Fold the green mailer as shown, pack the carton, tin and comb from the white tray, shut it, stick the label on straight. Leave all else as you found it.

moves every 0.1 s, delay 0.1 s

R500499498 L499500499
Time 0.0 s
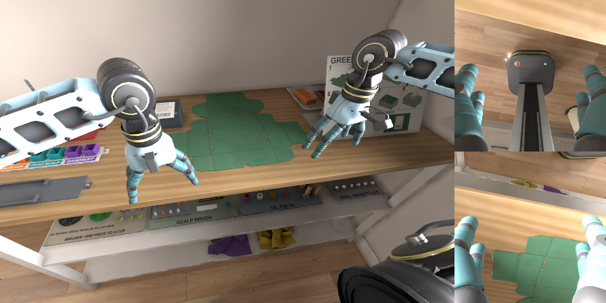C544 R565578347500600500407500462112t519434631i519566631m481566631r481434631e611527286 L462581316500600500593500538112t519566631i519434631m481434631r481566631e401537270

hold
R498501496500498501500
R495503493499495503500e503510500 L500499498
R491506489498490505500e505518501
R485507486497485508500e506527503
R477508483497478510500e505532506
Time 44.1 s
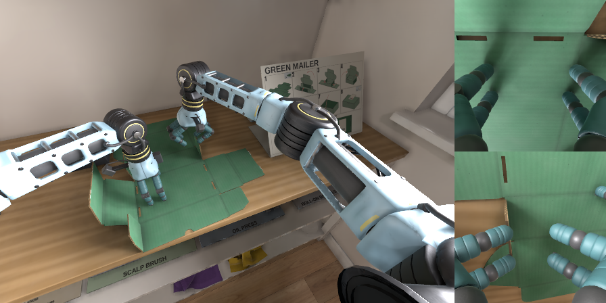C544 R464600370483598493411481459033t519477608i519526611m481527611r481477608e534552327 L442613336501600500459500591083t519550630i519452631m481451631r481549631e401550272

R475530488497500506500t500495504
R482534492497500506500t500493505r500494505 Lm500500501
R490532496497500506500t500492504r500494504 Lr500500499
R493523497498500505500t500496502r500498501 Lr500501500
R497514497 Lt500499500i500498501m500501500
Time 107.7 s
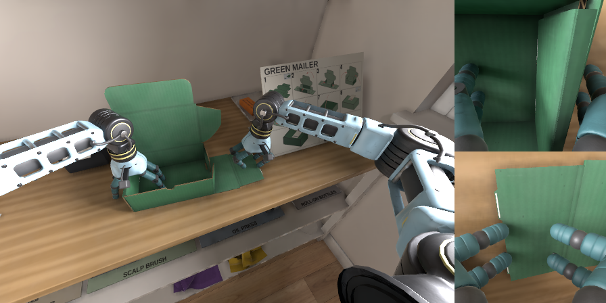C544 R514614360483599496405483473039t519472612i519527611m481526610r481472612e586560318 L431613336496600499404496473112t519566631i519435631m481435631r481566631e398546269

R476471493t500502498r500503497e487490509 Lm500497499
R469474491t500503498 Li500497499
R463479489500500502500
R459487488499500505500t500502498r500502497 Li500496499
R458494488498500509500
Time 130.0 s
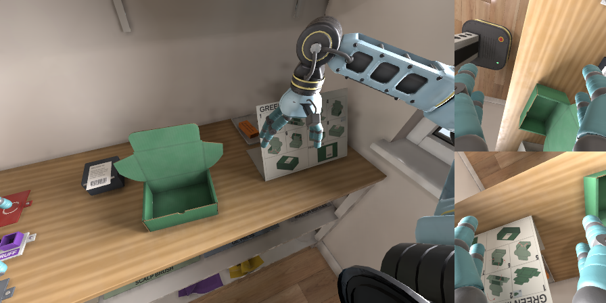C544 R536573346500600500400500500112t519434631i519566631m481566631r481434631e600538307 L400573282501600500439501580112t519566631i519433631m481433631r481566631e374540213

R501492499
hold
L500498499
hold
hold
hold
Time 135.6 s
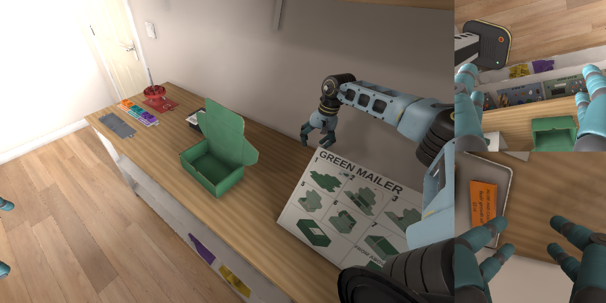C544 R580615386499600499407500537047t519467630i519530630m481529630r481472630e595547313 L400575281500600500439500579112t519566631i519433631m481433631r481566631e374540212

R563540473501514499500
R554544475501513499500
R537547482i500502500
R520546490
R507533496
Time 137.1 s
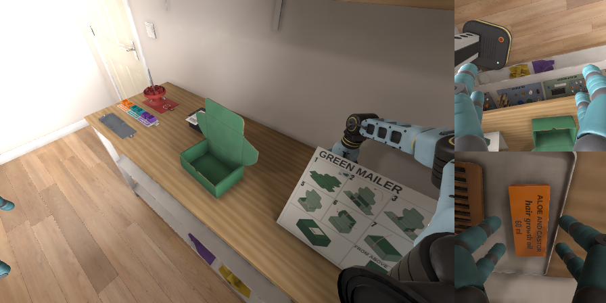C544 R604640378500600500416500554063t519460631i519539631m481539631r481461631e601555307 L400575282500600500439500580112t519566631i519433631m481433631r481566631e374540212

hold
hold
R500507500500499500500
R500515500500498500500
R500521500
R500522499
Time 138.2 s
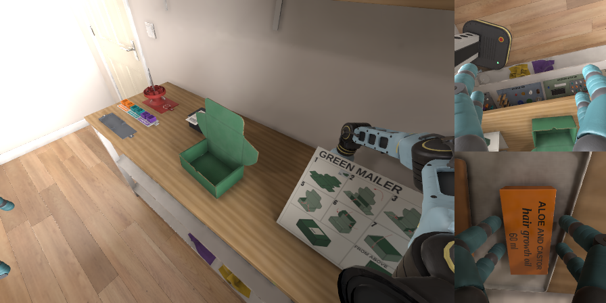C544 R604650378500600500415500552063t519460631i519539631m481539631r481461631e596559310 L400575282500600500439500580112t519566631i519433631m481433631r481566631e374540212

hold
hold
hold
R500499498
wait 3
Rt500505500i500495500m500495500r500505500
hold
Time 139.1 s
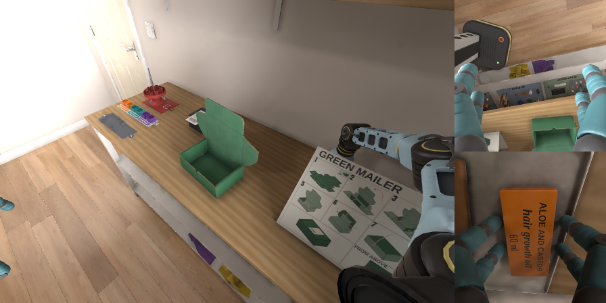C544 R604650378500600500415500552063t519461631i519539631m481539631r481461631e596559310 L400575282500600500439500579112t519566631i519433631m481433631r481566631e374540212

Rt500505500m500495500r500505500
Rt500505500i500495500m500495500r500505500
Rt500505500i500495500m500495500r500505500
Rt500505500i500495500m500495500r500505500
Rt500501500i500498500m500498500r500502500
Rt500504499i500492499m500493499r500507499
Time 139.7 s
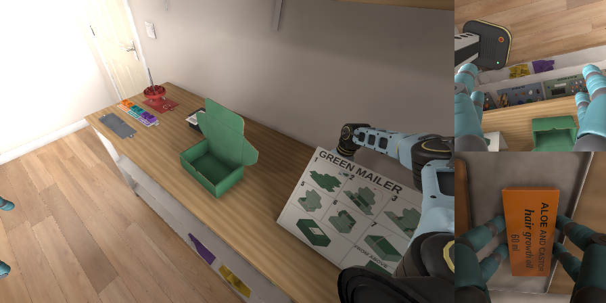C544 R604650378500600500415500552049t519468631i519533632m481533631r481467631e596559310 L400575282500600500439500579112t519566631i519433631m481433631r481566631e374540212

R500495499t500505499i500490498m500491498r500509498
R499472499
R496446500500499500500
R484431505500494500500t500505499i500492499
R469430512500488500500
R452439520500482500500
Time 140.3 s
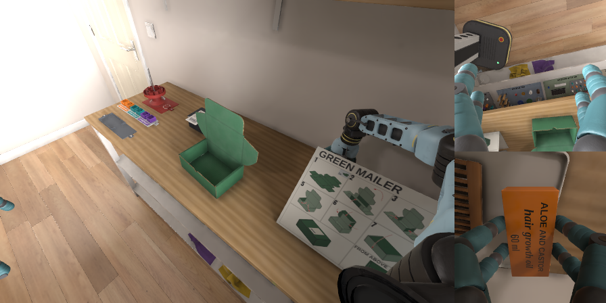C544 R601634379500600500413500549048t519468631i519532631m481532631r481468631e601554307 L400575282500600500439500580112t519566631i519433631m481433631r481566631e373540212

R440449525500479500500
R432456525500476500500e473486525 Le500500501
R429460519500475500500
R428462502500478500500
R428465484500482501500
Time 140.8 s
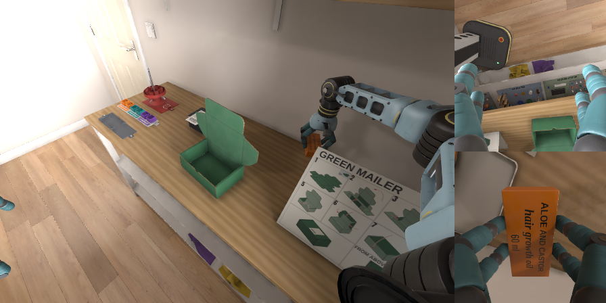C544 R575614388500600500402501519048t519469631i519532631m481532631r481468631e594548313 L400575282500600499439500580112t519566631i519433631m481433631r481566631e374540212

R431468468500486501500
R433471458500488501500
R435472453500489500500
R435473452500490501500e497488501
R434474452499490501500
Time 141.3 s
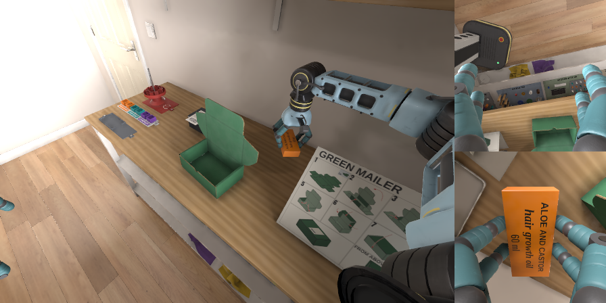C544 R547601374501600501400501499048t519469631i519532631m481532631r481468631e594544314 L400575282500600500439500579112t519566631i519433631m481433631r481566631e374540212

R433476452499489501500
R430483459499485501500
R426493468499480501500
R425509484499473500500
R425524499499467501500
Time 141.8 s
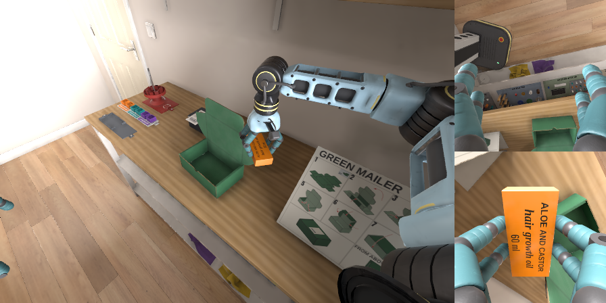C544 R518594358501600501403501478048t519469631i519532631m481532631r481468631e586539319 L400574282500600500439500579112t519566631i519433631m481433631r481566631e374540213

R431538514499465501500
R439547524499467501500
R454553533500474501500
R468556539501480501500
R481552539501486501500
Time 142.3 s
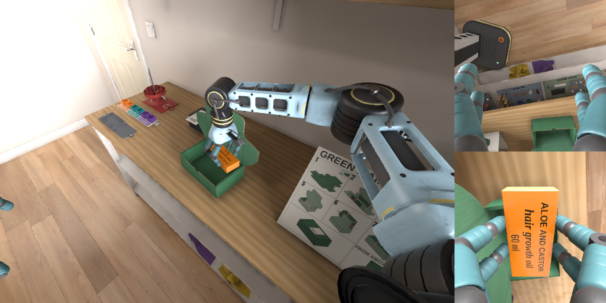C544 R492611366501600499422500438048t519469631i519532631m481532631r481468631e560544328 L400574281500600500439500580112t519566631i519433631m481433631r481566631e374540212

R488545534501489501500
R494530522
R498516511502497501500
hold
R502501500
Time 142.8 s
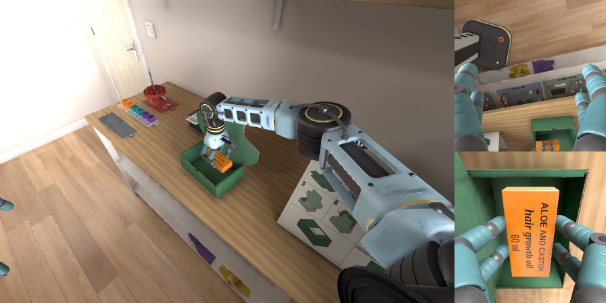C544 R487625376501600499430500428048t519469631i519532631m481532631r481468631e544554328 L400574281500600500439500579112t519566631i519433631m481433631r481566631e374540212

hold
hold
hold
hold
R502500500
hold
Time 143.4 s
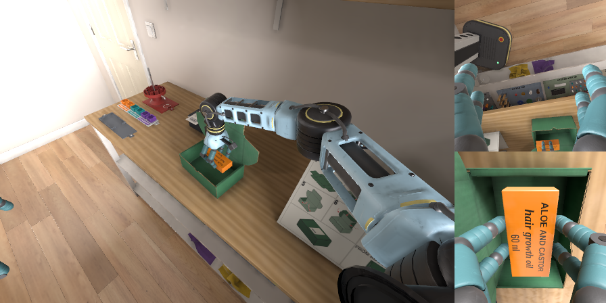C544 R487625377500600500430500428048t519469631i519532631m481532631r481468631e544554328 L400574281500600500439500579112t519566631i519433631m481433631r481566631e374540212

hold
R502499499
hold
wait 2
R502521499
R502544499
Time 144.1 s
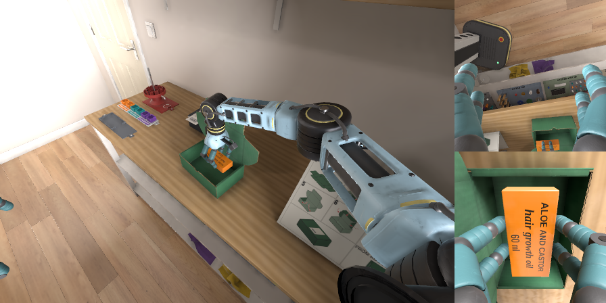C544 R487625377500600500430500428048t519469631i519532631m481532631r481468631e544554328 L400574281500600500439500579112t519566631i519433631m481433631r481566631e374540212

R502561498
R502563498
R502548498
R502529498
R501512498
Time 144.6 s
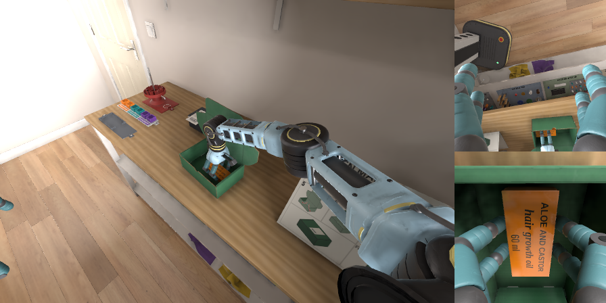C544 R488647377501600499430500429048t519469631i519532631m481532631r481468631e538565325 L400574281500600500439500580112t519566631i519433631m481433631r481566631e374540212

hold
hold
hold
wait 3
R502499498
hold
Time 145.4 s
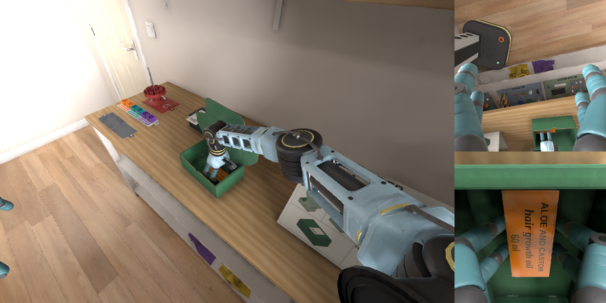C544 R488650377500600500430500428048t519469631i519532631m481532631r481468631e536567324 L400574281500600500439500579112t519566631i519433631m481433631r481566631e374540212

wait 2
Rt500504499i500494498m500494499r500506499
R501498499t500501500i500498500m500498500r500502500
R501497499t500499500i500501500m500501500r500499500
R501491499t500497500i500503500m500503500r500497500
R501469499t500496500i500504500m500504500r500496500
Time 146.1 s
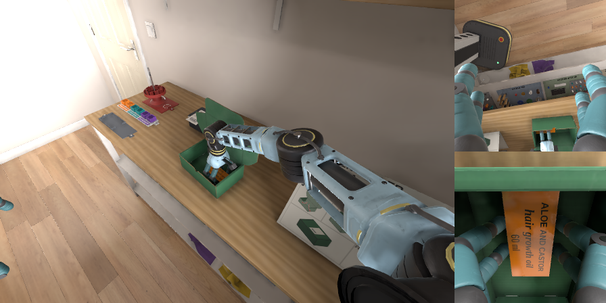C544 R488650377500600500430500428050t519467631i519534631m481533631r481467631e537567324 L400574281500600500439500579112t519566631i519433631m481433631r481566631e374540212

R502445498
R504427493e529459511
R506421485500502500500t500499500e532456509
R510424472499507500500t500499500r500499500e540457505
R516430461499512500500e545462500
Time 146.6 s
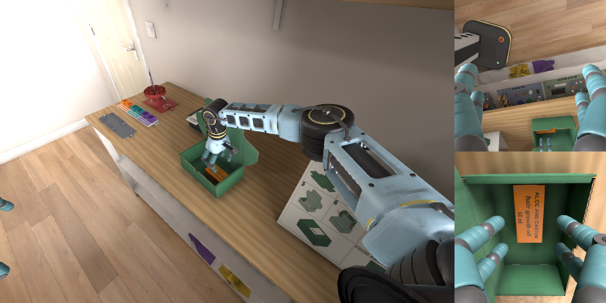C544 R488626374500600501429501429057t519464631i519537631m481536631r481464631e546555328 L400575281500600500439500579112t519566631i519433631m481433631r481566631e374540212

R527436456499518500500e552467495
R538441457499523500500e555471490
R552449464499528500500e559476484
R564457474498533500500
R572468487498534500500
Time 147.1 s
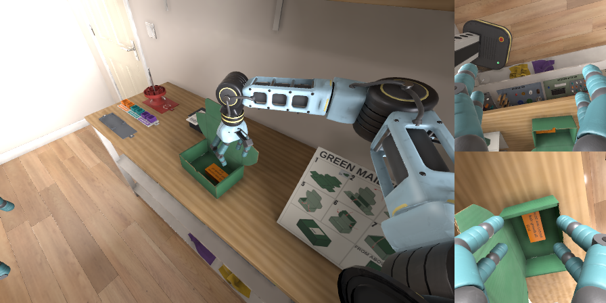C544 R502601359500600502411501453058t519463631i519537631m481537631r481464631e569541326 L400575281500600500439501579112t519566631i519433631m481433631r481566631e374540212

R576479500498532500500
R575495516498526500500
R572508529499519499500
R569518539499514499500
R568523543500512499500
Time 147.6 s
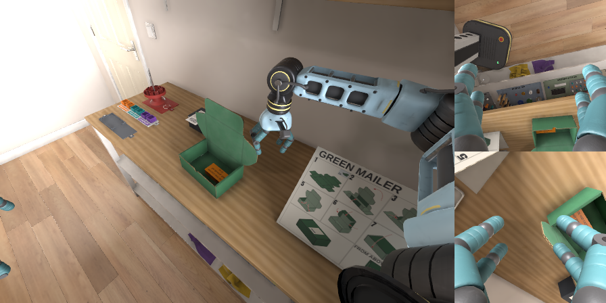C544 R532596364499600500400499490058t519463631i519537631m481537631r481463631e591540316 L400575282500600500439500579112t519566631i519433631m481433631r481566631e374540213

R567525545500511499500
R567525544500511499500
R568525542501511499500e495507505
R569526537501512499500e493506506
R572525521501515499500
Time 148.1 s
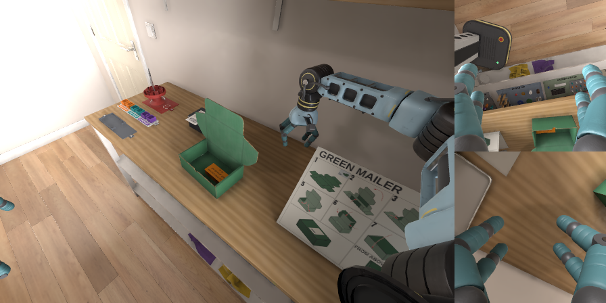C544 R559606383499600499400499507058t519463631i519537631m481537631r481463631e593545314 L400575282500600500439500579112t519566631i519433631m481433631r481566631e374540212

R574524502501518499500
R574522481501520499500
R573520466501522499500
R570519458501522499500
R568519455501522499500
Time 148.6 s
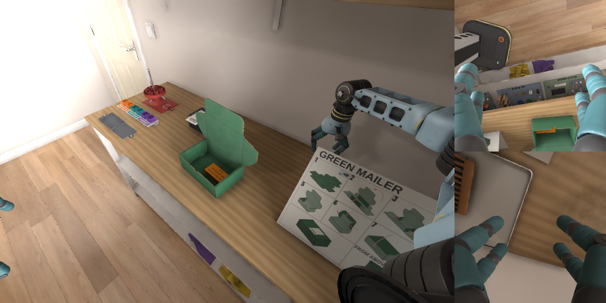C544 R590616380500600500406500533058t519463631i519537631m481537631r481463631e601548307 L400575281500600500439500579112t519566631i519433631m481433631r481566631e374540212

R567519455500522499500
R565520456500521500500
R558528460500519500500
R548538467500516500500
R531546478
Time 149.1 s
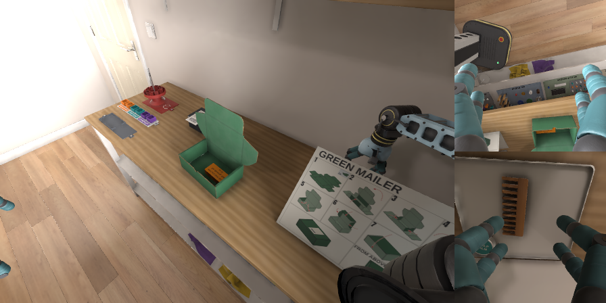C544 R617626364499600500420499560058t519463631i519537631m481537631r481463631e613550290 L400575282500600500439500579112t519566631i519433631m481433631r481566631e373540213

R516546488500505499500
R505533496
R501517498
hold
hold
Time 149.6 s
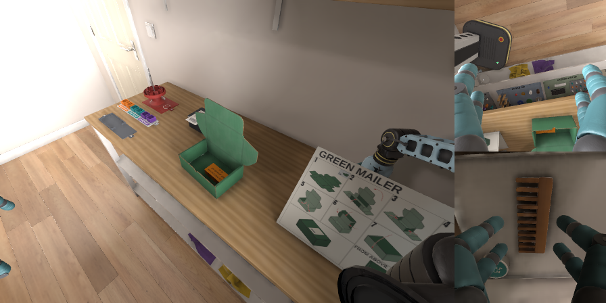C544 R623641359500600500424500565058t519463631i519537631m481537631r481463631e612552291 L400575282500600500439500579112t519566631i519433631m481433631r481566631e374540212

hold
hold
hold
R499499500
R498499500
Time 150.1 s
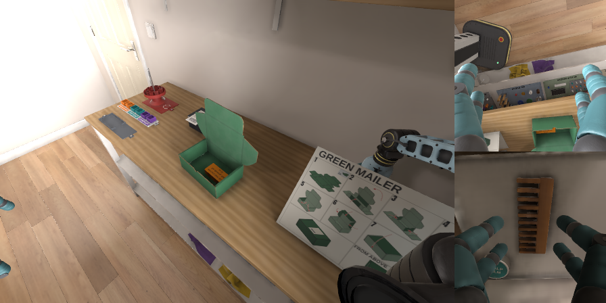C544 R623641360500600500424500565058t519463631i519537631m481537631r481463631e612552291 L400575282500600500439500579112t519566631i519433631m481433631r481566631e373540213

R497499500
hold
hold
hold
R499508500500501500500
R499518501500503500500
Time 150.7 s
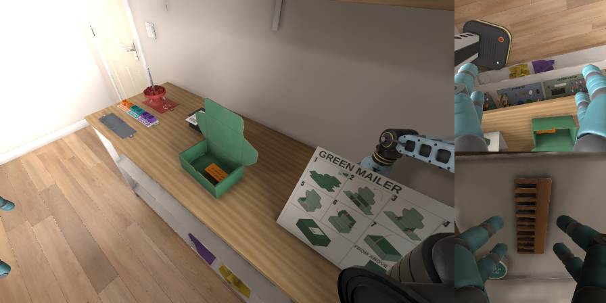C544 R622641360500600500424500565058t519463631i519537631m481537631r481463631e612552292 L400575282500600500439500579112t519566631i519433631m481433631r481566631e374540213

R499525501
R499527500
R499522500
R500516499
R500509499
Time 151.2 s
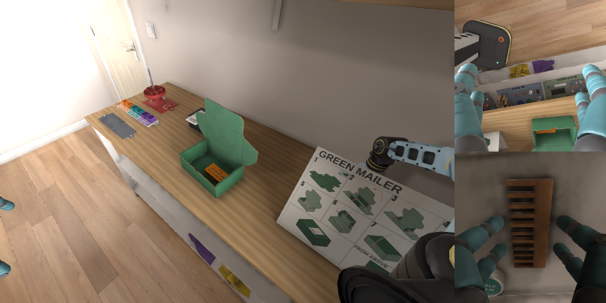C544 R622650361500600500426500567058t519463631i519537631m481537631r481463631e609554297 L400575282500600500439500579112t519566631i519433631m481433631r481566631e374540213

hold
hold
hold
hold
Rt500505500i500495500m500495500r500505500
hold
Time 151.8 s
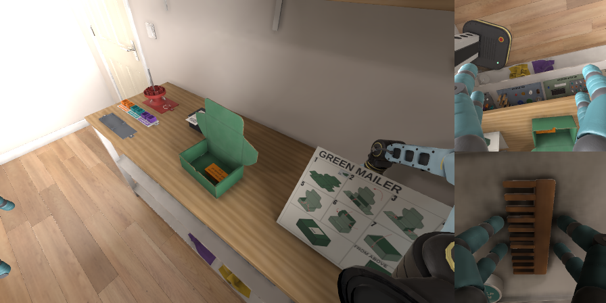C544 R622652361500600500426500567058t519463631i519537631m481537631r481463631e608555298 L400575282500600500439500579112t519566631i519433631m481433631r481566631e374540213

Rt500505500
Rt500505500i500495500m500495500r500505500
Rt500505500i500495500m500495500r500505500
Rt500505500i500495500m500495500r500505500
Rt500501500i500498500m500498500r500502500
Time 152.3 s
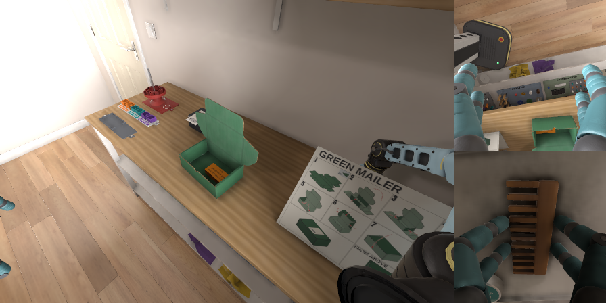C544 R622652361500600500426500567048t519470631i519534631m481532631r481468631e608555298 L400575282500600500439500580112t519566631i519433631m481433631r481566631e374540213

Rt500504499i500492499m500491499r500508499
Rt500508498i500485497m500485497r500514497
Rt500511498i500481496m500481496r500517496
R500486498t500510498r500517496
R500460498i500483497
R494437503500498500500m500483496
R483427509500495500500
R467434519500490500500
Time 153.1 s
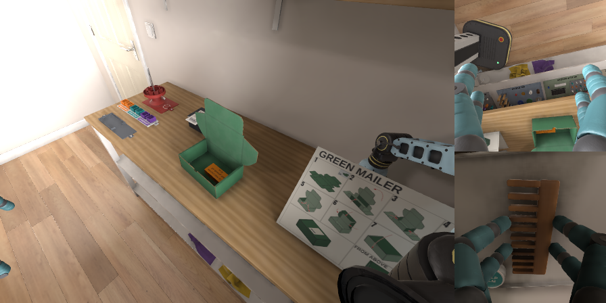C544 R621643361500600500425500566045t519471631i519532631m481530631r481470631e611552293 L400575282500600499439500580112t519566631i519433631m481433631r481566631e373540212

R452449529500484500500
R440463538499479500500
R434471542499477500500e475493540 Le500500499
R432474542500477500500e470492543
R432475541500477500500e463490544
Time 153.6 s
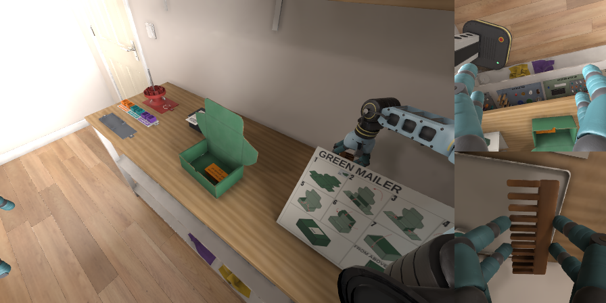C544 R602622373500600500412500548045t519472631i519532631m481530631r481470631e608550299 L400575282500600500439500579112t519566631i519433631m481433631r481566631e374540213

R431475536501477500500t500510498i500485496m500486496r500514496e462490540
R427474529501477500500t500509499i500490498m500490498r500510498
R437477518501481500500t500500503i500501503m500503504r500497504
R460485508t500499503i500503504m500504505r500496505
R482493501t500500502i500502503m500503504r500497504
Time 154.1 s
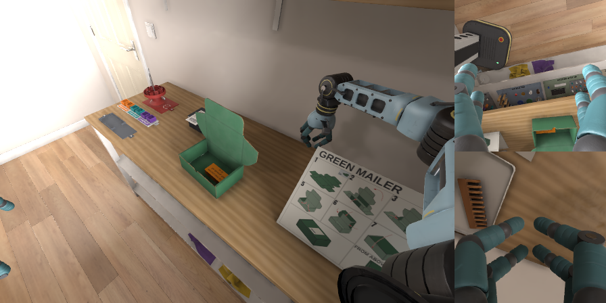C544 R573612387501600500401501517010t519486629i519512628m481511627r481489627e594546314 L400575282500600500439500580112t519566631i519433631m481433631r481566631e374540212

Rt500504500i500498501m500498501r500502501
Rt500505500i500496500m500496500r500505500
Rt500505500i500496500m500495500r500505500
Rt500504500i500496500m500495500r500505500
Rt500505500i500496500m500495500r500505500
